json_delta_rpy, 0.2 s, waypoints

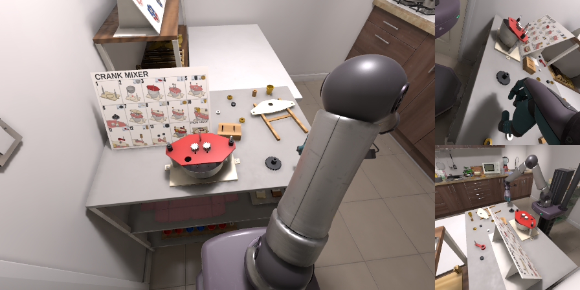R 374 -239 57, 0 1 -100, 37 93 1, 15, tips 17 25 106, 17 68 107, 6 43 74, -10 40 66, -21 39 60. Base. Camera 17 144 633, 62 -7 -78, -11 -99 0

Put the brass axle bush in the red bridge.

{"arm": {"position": {"x": -7.7, "y": -41.8, "z": -14.6}, "rotation": {"roll": -0.4, "pitch": -0.1, "yaw": -0.1}, "thumb": {"thumb_x": 0.0, "thumb_y": 0.7, "thumb_z": -0.1}, "index": {"index_x": 0.0, "index_y": 0.9, "index_z": 0.9}, "middle": {"middle_x": 0.0, "middle_y": 0.0, "middle_z": 1.1}, "ring": {"ring_x": -0.1, "ring_y": -0.6, "ring_z": -0.5}, "little": {"little_x": -0.3, "little_y": 0.4, "little_z": -0.3}}, "base": {"forward": -0.2, "left": -0.2, "turn_left": 0.0}}
